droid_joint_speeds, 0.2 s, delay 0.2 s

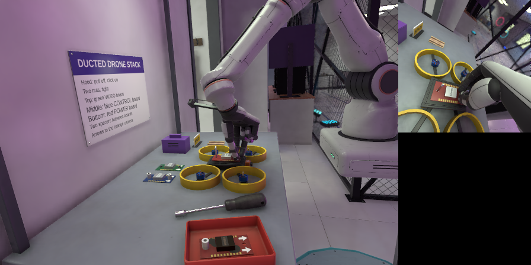R joints -25 27 109 -53 89 123, 493 75 922, -2 -2 -100, -34 -94 3, 3, tips 21 55 177, 33 80 178, 9 78 178, -14 61 79, -31 59 72. Torso joints 562. Base. Camera 383 887 1215, 28 -93 -25, -96 -27 -8

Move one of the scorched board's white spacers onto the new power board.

[0.00, 0.00, 0.00, 0.00, 0.00, 0.00, 0.97, 0.000, -0.026, 0.005, 0.002, 0.018, 0.003, 0.000, 0.018, 0.003, 0.000, 0.000, 0.000, 0.000, 0.000, 0.000, 0.000, 0.000, 0.000, 0.00]
